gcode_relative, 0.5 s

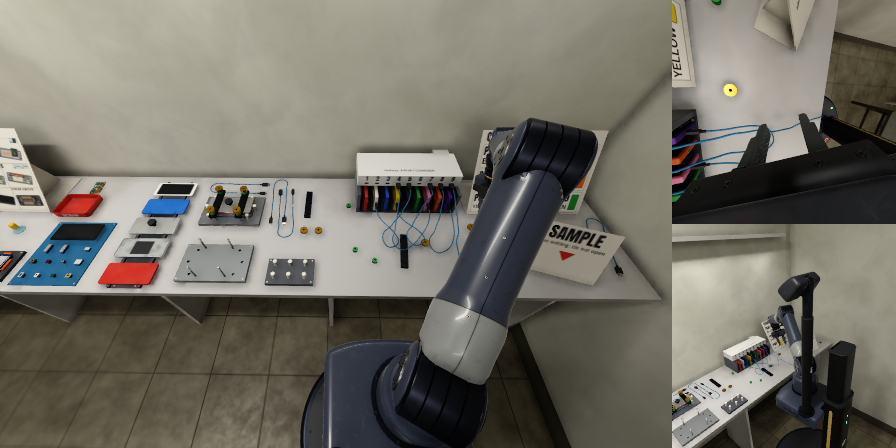R 509 -302 944, -30 -13 -94, -88 -33 33, 44. Base. Head 0 52. Camera 17 153 1541, 61 0 -79, 0 -100 0

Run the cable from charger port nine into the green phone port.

G91 G1 X-115.3 Y-18.8 Z-55.5 A7.3 B10.3 C-39.6 S43.8
